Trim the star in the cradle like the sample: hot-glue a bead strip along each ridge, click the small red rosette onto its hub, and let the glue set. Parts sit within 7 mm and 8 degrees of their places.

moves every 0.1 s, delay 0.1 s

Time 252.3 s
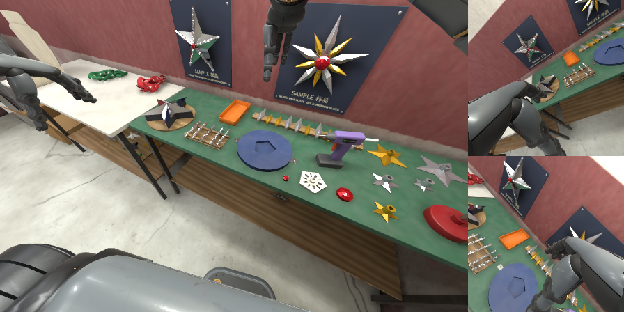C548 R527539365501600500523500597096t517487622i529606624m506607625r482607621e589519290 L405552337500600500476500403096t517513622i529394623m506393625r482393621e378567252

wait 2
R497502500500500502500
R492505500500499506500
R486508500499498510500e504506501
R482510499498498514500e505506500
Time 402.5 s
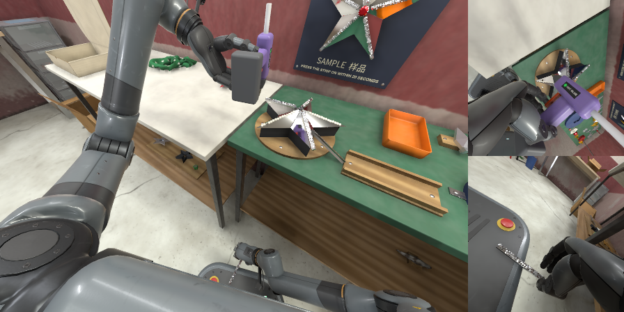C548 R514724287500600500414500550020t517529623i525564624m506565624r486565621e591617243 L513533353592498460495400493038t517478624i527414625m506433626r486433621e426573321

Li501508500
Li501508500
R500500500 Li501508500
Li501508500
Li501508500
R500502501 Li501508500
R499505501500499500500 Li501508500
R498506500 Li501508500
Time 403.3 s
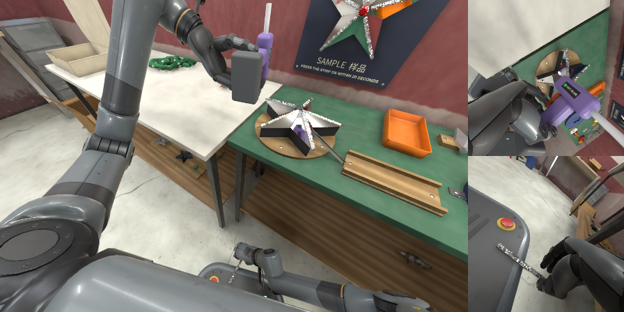C548 R514725287500600500414500550020t517529623i525564624m506565624r486565621e591617243 L513533353592498460495400493038t517478624i527414625m506433626r486433621e426573321

R498505500500499500500 Li501508500
R499505501500498499500 Li501508500
R499505501 Li501508500
R500505500 Li501508500
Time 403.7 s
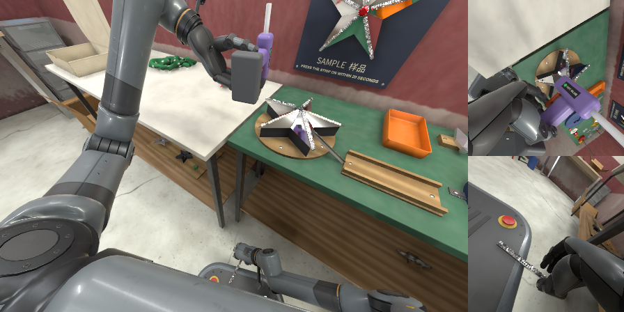C548 R513727287501600500412501548020t517529623i525565624m506565624r486565621e588618244 L513532353592498460495400493038t517478624i527414625m506433626r486433621e426573321

R500505500 Li501508500
R500506500 Li501508500
R500505500 Li501508500
R500504500 Li501508500
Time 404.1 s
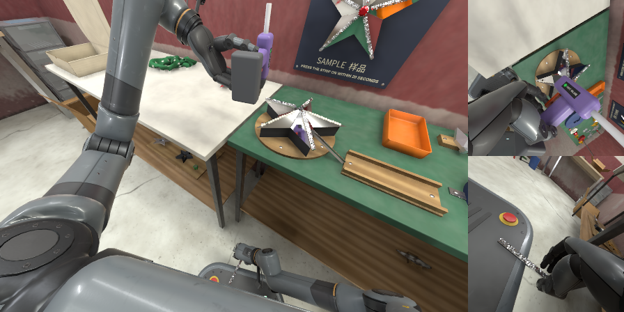C548 R513730288501600500412501548020t517529623i525565624m506565624r486565621e586619244 L513532353592498460495400493038t517478624i527414625m506433626r486433621e426573321

R500502500 Li501508500
Li501508500
Li501508500
Li501508500
Rt500504500i500497500m500497500r500496500 Li501508500
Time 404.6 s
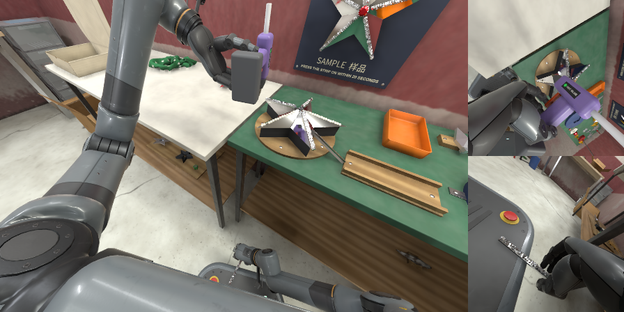C548 R513731288501600500412501548020t517529623i525565624m506565624r486565621e585620243 L513533353592498460495400493038t517478624i527414625m506433626r486433621e426573321

Rt500505500i500496500m500496500r500495500 Li501508500
Rr500495500 Li501508500
Rt500504500i500496500m500496500r500495500 Li501508500
Rt500504500i500496500m500496500r500495500 Li501508500
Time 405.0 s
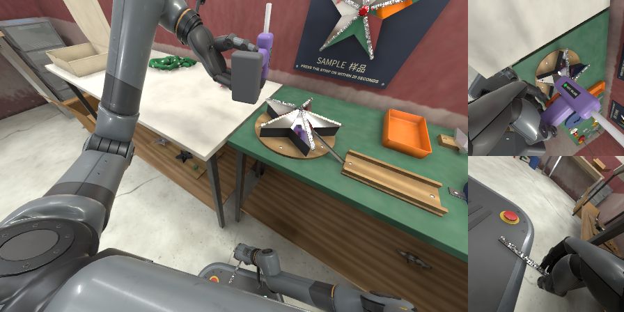C548 R513731288501600500412501548012t517533623i525561624m506562624r486560621e585620243 L513533353592498460495400493038t517478624i527414625m506433626r486433621e426573321

Ri500496500m500496500r500495500 Li501508500
Rt500499500i500501500m500496500r500494500 Li501508500
Rt500501500i500499500m500501500r500497500 Li501508500
Rt501508498i500496499m500499500 Li501508500
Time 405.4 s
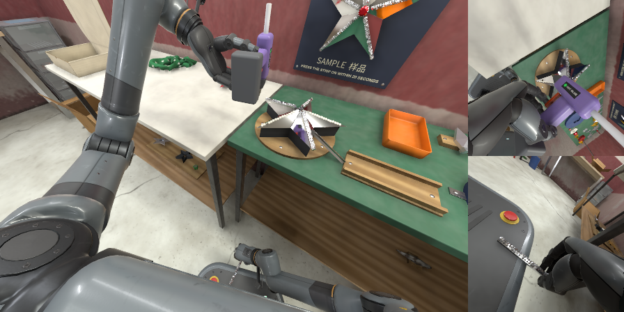C548 R513731288501600500412501548009t516534624i525559625m506558625r487553621e585620243 L513533353592498460495400493038t517478624i527414625m506433626r486433621e426573321

Rt502514496i499492498m500498499 Li501508500
Rt502516495i499491497m500496498 Li501508500
Rm500495498 Li501508500
Ri499490496m500494497r500499500 Li501508500
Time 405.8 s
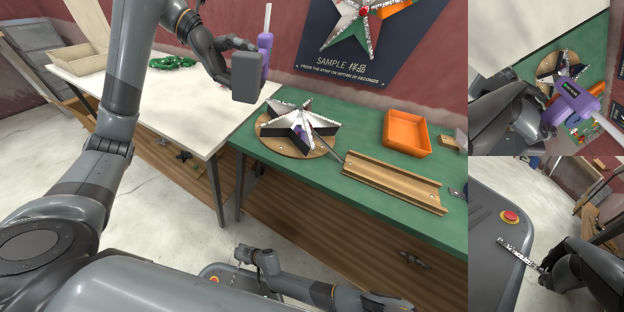C548 R513731288501600500412501548005t516537623i525558625m506559625r487553621e585620243 L513533353592498460495400493038t517478624i527414625m506433626r486433621e426573321

Rt502514495 Li501508500
Li501508500
Ri499491497 Li501508500
R500499500 Li501508500
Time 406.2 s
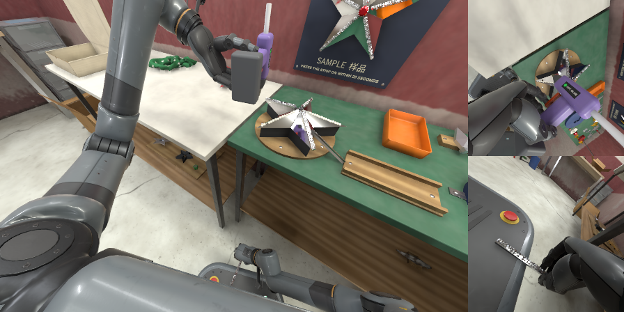C548 R513731288501600500412501548005t516537623i524558624m506559624r487553621e585620243 L513533353592498460495400493038t517478624i527414625m506433626r486433621e426573321

R500497500 Li501508500
R500495500 Li501508500
R499492500 Li501508500
R499489500 Li501508500
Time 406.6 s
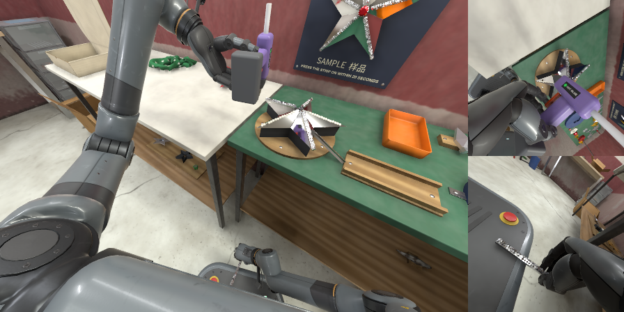C548 R513730288501600500412501548005t516537623i524558625m506559624r487553621e586619243 L513533353592498460495400493038t517478624i527414625m506433626r486433621e426573321

R500488500 Li501508500
R501489500 Li501508500
R501493500 Li501508500
Li501508500
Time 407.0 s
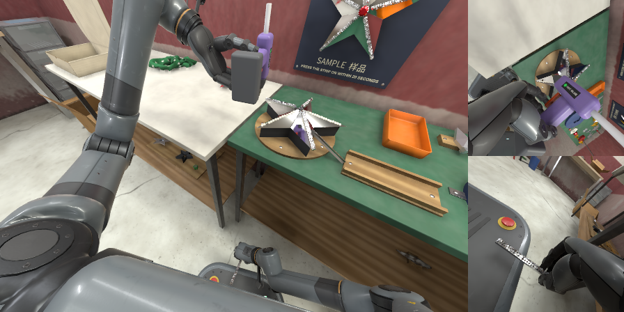C548 R514725288501600500412501548005t516537623i524558625m506559624r487553621e590617245 L513533353592498460495400493038t517478624i527414625m506433626r486433621e426573321

Li501508500
Li501508500
Li501508500
R499498500 Li501508500
R499496500e500497498 Li501508500e499499499
R500493500e499494498 Li501508500e498498498
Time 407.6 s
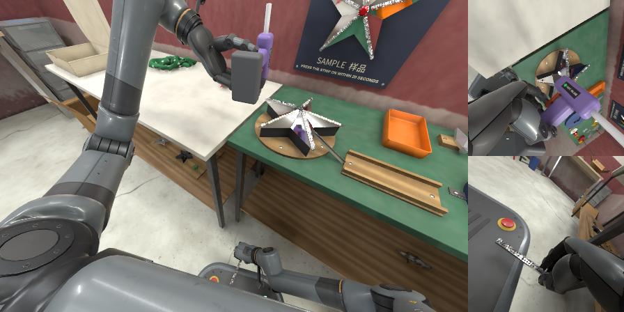C548 R513724288501600500412501548005t516537623i524558625m506559624r487553621e591617246 L513533353592498460495400493038t517478624i527414625m506433626r486433621e426573321

R500491499e499490499 L500500499i501508500e497497496
R500489500e500488500 Li501508500e497496496
R500487500e500487499 Li501508500e497495495
R500484500e500484499 Li501508500e497494495
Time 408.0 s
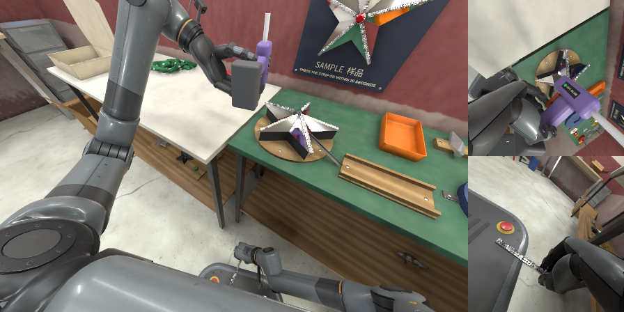C548 R513724288501600500412501548005t516537623i524558625m506559624r487553621e591617245 L513538353592498460495400493038t517478624i527414625m506433626r486433621e425576320

R500482500e500482500 Li501508500e497493494
R500481500e500481500 Li501508500e496493493
R500480500e500480500 Li501508500e496492493
R500479500e500479500 Li501508500e496491492
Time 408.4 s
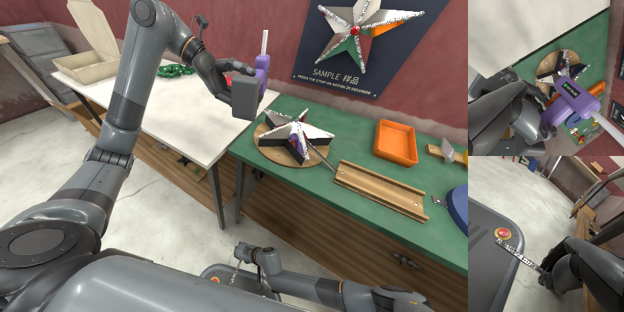C548 R513724288501600500412501548005t516537623i524558625m506559624r487553621e591618245 L513545353592498460495400493038t517478624i527414625m506433626r486433621e424581318

R500478500e500478500 Li501508500e496491492
R500478499e501478500 Li501508500e496491492
R500478499e501478501 Li501508500e496490492
R500478500e501478501 Li501508500e496490492
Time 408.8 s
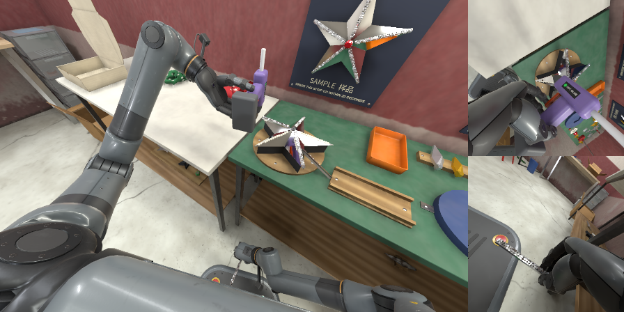C548 R513724287501600500412501548005t516537623i524558625m506559624r487553621e591618245 L513554353592498460495400493038t517478624i527414625m506433626r486433621e422586314

R500478500e501479500 Li501508500e497490492
R500479500e500480500 L499499499i501508500e497490492
R500481500e499480500 Li501508500e497489492
R501482500e498480499 L500499499i501508500e497489492
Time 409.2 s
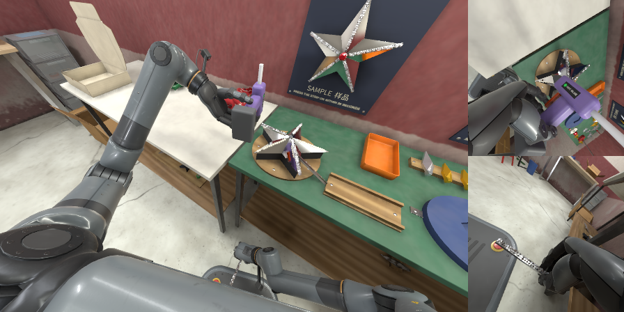C548 R513724288501600500412501548005t516537623i524558625m506559624r487553621e592617246 L513563353592498460495400493038t517478624i527414625m506433626r486433621e421591311

R500483500e498482498 Li501508500e498489492
R500485500e498484499 Li501508500e498490493
R500487500e499487500 L500498500i501508500e499492495
R500490500e500490500 Li501508500e499494496
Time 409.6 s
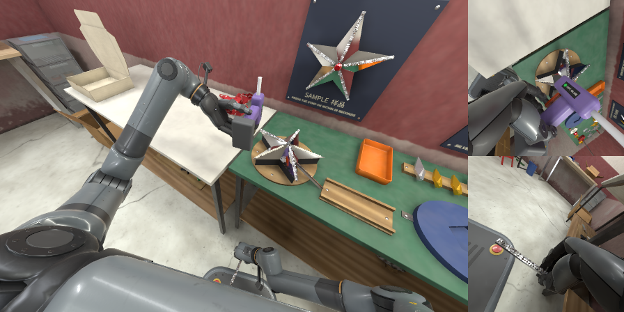C548 R513725288501600500412501548005t516537623i524558625m506559624r487553621e591617245 L513571353592498460495400493038t517478624i527414625m506433626r486433621e420594307

R499492499e500493500 Li501508500
R500494499e501495500 Li501508500
Re501497500 Li501508500
Li501508500
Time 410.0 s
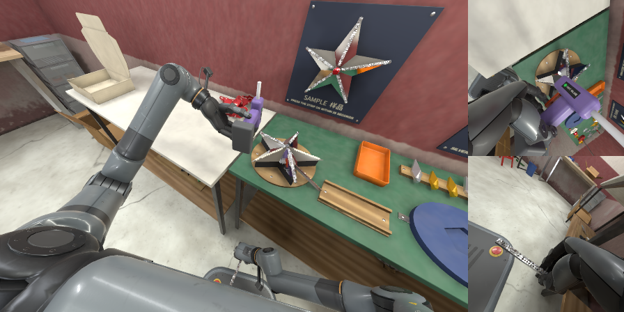C548 R513725287501600500412501548005t516537623i524558625m506559624r487553621e591617245 L513574353592498460495400493038t517478624i527414625m506433626r486433621e419595306

Li501508500
Li501508500
Li501508500
R500499500 Li501508500
R500491501500503500500 Li501508500
R501480503500507500500e514492502 Li501508500
R502466504499512500500e521486503 Li501508500
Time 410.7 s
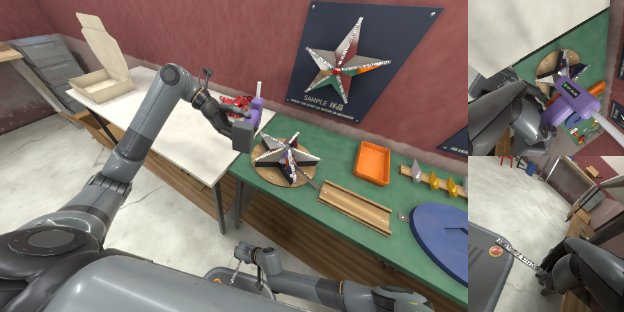C548 R513723288501600500413501549005t516537623i524558625m506559624r487553621e592616245 L513574353592498460495400493038t517478624i527414625m506433626r486433621e419595306

R503454506498516499500e525483502 Li501508500
R504447506498518498500e525483500 Li501508500
R504446506498518498500e522484499 Li501508500
R503445506497518498500 Li501508500
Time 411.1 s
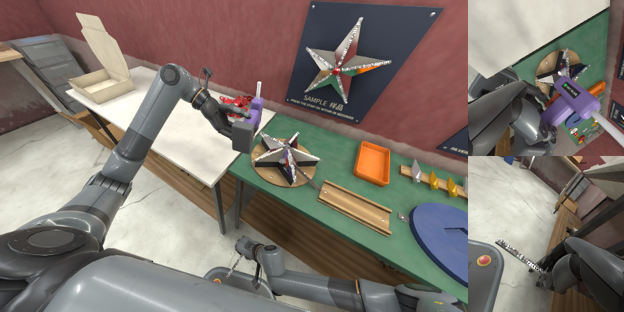C548 R515705290502600498426503567005t516537623i524558625m506559624r487553621e602610246 L513574353592498460495400493038t517478624i527414625m506433626r486433621e419595306

R503445507495517497500 Li501508500
R502445507493515496500 Li501508500
R502444507492514496500t503514495i499490496e506487516 Li501508500
R502445506490513495500e503487521 Li501508500
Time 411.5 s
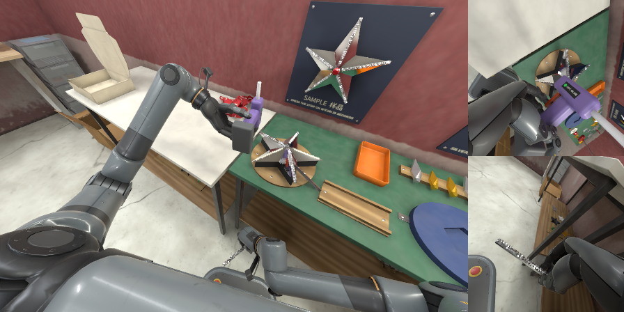C548 R516682293504599490445510583005t516537623i524558625m506559624r487553621e608604247 L513574353592498460495400493038t517478624i527414625m506433626r486433621e419595306

R501445507488511494500e499488526 Li501508500
R500445506486510494500e496489529 Li501508500
R500444506485509494500e493489531 Li501508500
R501444506485509494500e491489532 Li501508500
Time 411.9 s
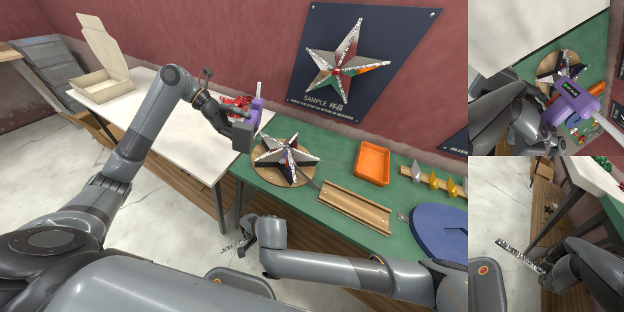C548 R517658295508596473462528588005t516537623i524558624m506559624r487553621e608599256 L513574353592498460495400493038t517478624i527414625m506433626r486433621e419595306

R502445506485508494500e489488532 Li501508500
R506446508486507495500 Li501508500
R512447511487507495500e496480524 Li501508500
R521452514491505496500e508468519 Li501508500
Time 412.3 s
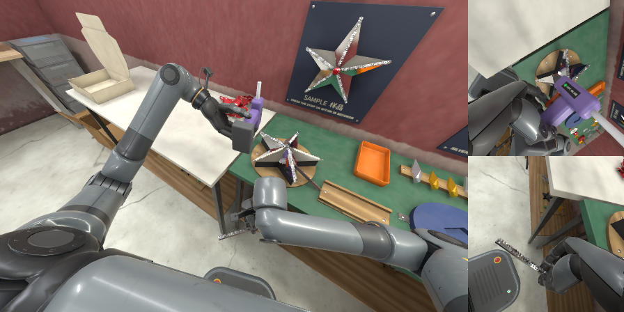C548 R520632297511586451477550583005t516537623i524558624m506559624r487553621e605591271 L513573353592498460495400493038t517478624i527414625m506433626r486433621e419595306

R530458518495502498500e518462510 Li501508500
R537466521e526458499 Li501508500
R542472522501498500500e528464487 Li501508500
R545477523504497501500e526472478 Li501508500
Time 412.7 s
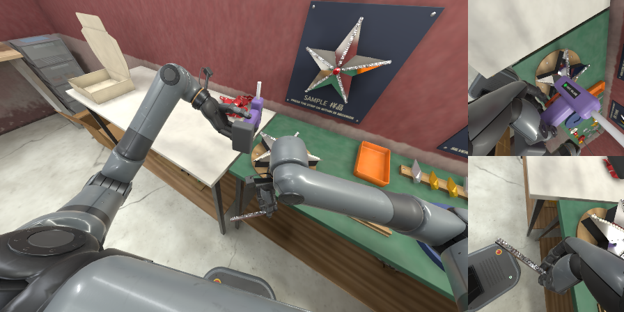C548 R533615305512583445481556581005t516537623i524558624m506559624r487553621e615575270 L513573353592498460495400493038t517478624i527414625m506433626r486433621e419595306

R546480523505497501500 Li501508500
R548482521506496502500 Li501508500
R549484520506494502500 Li501508500
R551488517507492503500e517490464 Li501508500
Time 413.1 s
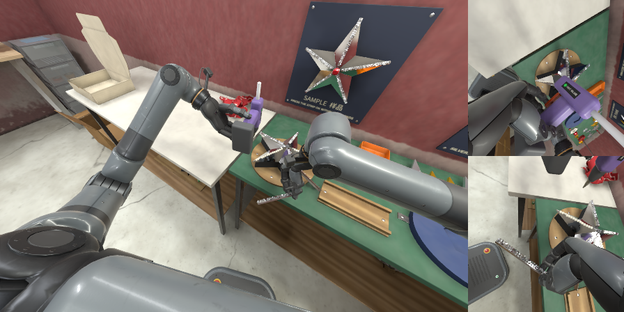C548 R553607314513587453475549584005t516537623i524558624m506559624r487553621e624566258 L513574353592498460495400493038t517478624i527414625m506433626r486433621e419595306

R553492514508490504500 Li501508500
R553496509509488505500 Li501508500
R551500505510486506500 Li501508500
R549503502510485507500 Li501508500
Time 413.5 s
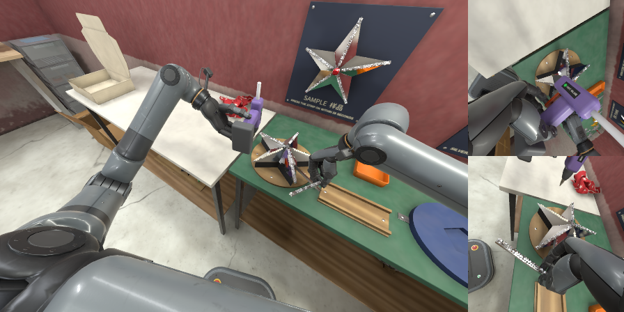C548 R573605320513592464462538584005t516537623i524558624m506559624r487553621e629563245 L513574353592498460495400493038t517478624i527414625m506433626r486433621e419595306

R548505501510485506500 Li501508500
R548505501510485506500 Li501508500
R547506501509484506500 Li501508500
R547506501509484507500 Li501508500
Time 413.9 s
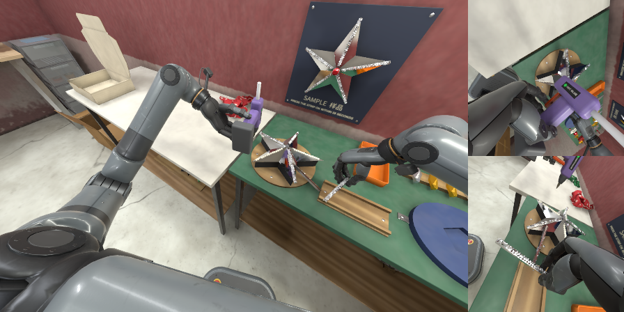C548 R594607321510598481440522577005t516537623i524558624m506559624r487553621e631555228 L513574353592498460495400493038t517478624i527414625m506433626r486433621e419595306

R547506500510485507500 Li501508500
R543513500509486506500 Li501508500
R535524500507488504500 Li501508500
R522529501504492502500 Li501508500
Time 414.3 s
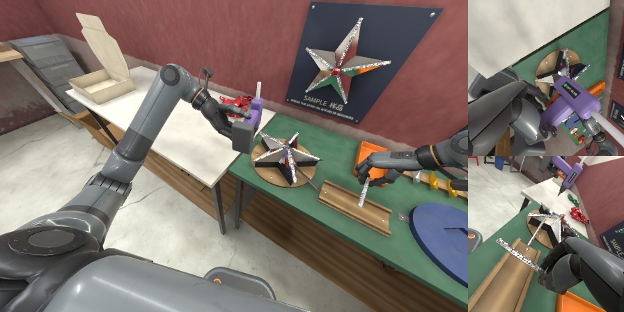C548 R613610322503600496423505564005t516537623i524558624m506559624r487553621e631557223 L513574353592498460495400493038t517478624i527414625m506433626r486433621e419595306

R509527500502497501500 Li501508500
R501518500 Li501508500
R499508499500500499500 Li501508500
Li501508500
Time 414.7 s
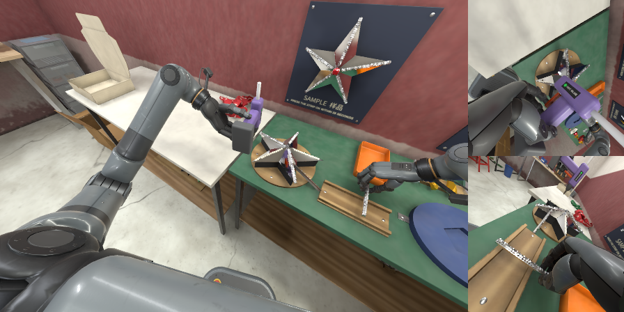C548 R619621322500600500419500559005t516537623i524558624m506559624r487553621e630564223 L513574353592498460495400493038t517478624i527414625m506433626r486433621e419595306

Li501508500
Li501508500
R499501500 Li501508500
R499503501500499500500 Li501508500
R498504501 Li501508500
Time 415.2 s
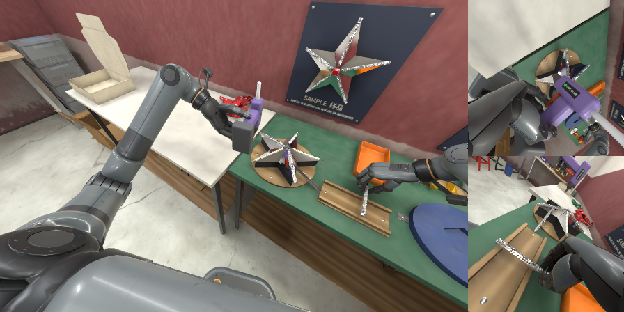C548 R619622322501600500419501559005t516537623i524558624m506559624r487553621e630564224 L513574353592498460495400493038t517478624i527414625m506433626r486433621e419595306

R499505501 Li501508500
R499505501 Li501508500
R499505500 Li501508500
R500505500 Li501508500
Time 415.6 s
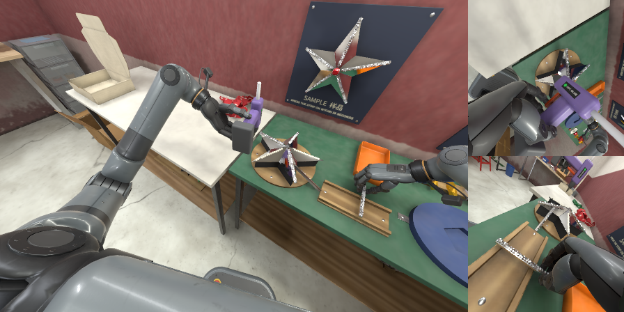C548 R618624323501600500419501558005t516537623i524558624m506559624r487553621e630566225 L513574353592498460495400493038t517478624i527414625m506433626r486433621e419595306

Li501508500
Li501508500
Li501508500
Li501508500
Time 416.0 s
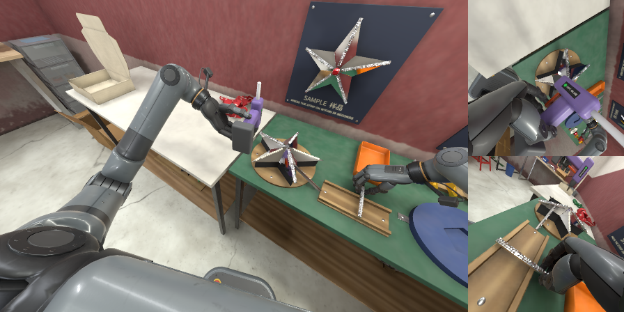C548 R618625323501600500419501558005t516537623i524558624m506559624r487553621e630567225 L513574353592498460495400493038t517478624i527414625m506433626r486433621e419595306

Rt502509497i500494498m500496498 L503499498i501508500
Rt500502500i500499500m500499500 L514499496500499500500i501508500
Rt500499500i500501500m500501500r500501500 L526498493i501508500
Rt500499500i500502500m500502500r500502500 L539497490i501508500
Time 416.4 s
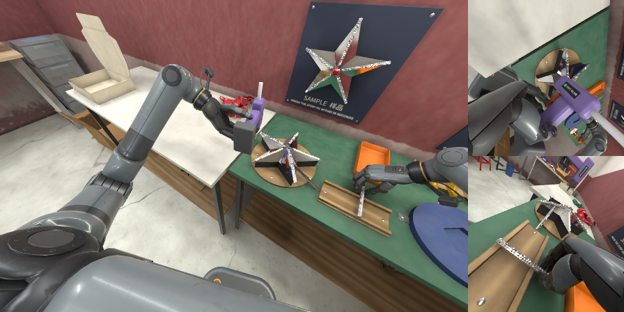C548 R618625323501600500419501558006t516536623i524558625m506559624r487553621e630567225 L515574352592498460495400493038t517478624i527414625m506433626r486433621e420595307

Rt500499500i500502500m500502500r500503500 L546498487i501508500
Rt500498500i500503500m500503500r500503500 L547503487501499500500i501508500
R499497499t500494500i500505500m500505500r499508500 L541507489i501508500
R497488496500499500500m500504500r499510500 L526512492i501508500
